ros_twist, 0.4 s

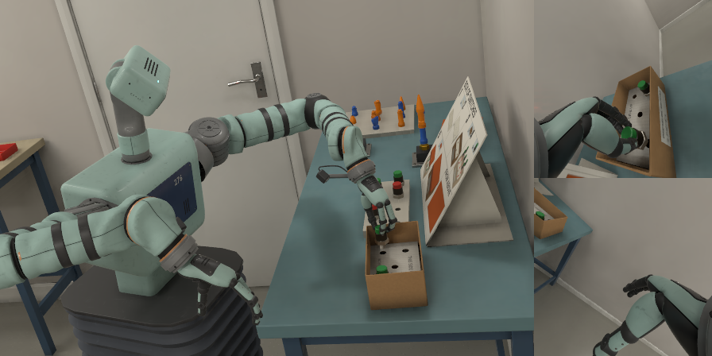R 442 -330 219, 0 0 -100, 100 9 0, 81, tips 13 -10 103, 18 89 104, 4 90 105. L 524 162 100, 2 -3 -100, -85 53 -3, 16, tips 13 -24 105, 19 -53 106, 3 -53 105. Base. Camera 1001 -1043 823, -48 78 -39, 88 44 -19

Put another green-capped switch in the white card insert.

right_twist: {linear: {x: 0.000, y: 0.000, z: 0.000}, angular: {x: 0.00, y: 0.00, z: 0.00}}
right_gripper: {position: 0.081}
right_thumb: {thumb_x: 0.000, thumb_y: 0.000, thumb_z: 0.000}
right_index: {index_x: 0.000, index_y: 0.000, index_z: 0.000}
right_middle: {middle_x: 0.000, middle_y: 0.000, middle_z: 0.000}
left_twist: {linear: {x: -0.002, y: -0.001, z: -0.006}, angular: {x: 0.00, y: 0.00, z: 0.00}}
left_gripper: {position: 0.002}
left_thumb: {thumb_x: 0.000, thumb_y: 0.000, thumb_z: 0.000}
left_index: {index_x: 0.000, index_y: 0.000, index_z: 0.000}
left_middle: {middle_x: 0.000, middle_y: 0.000, middle_z: 0.000}
cmd_vel: {linear: {x: 0.000, y: 0.000}, angular: {z: 0.000}}
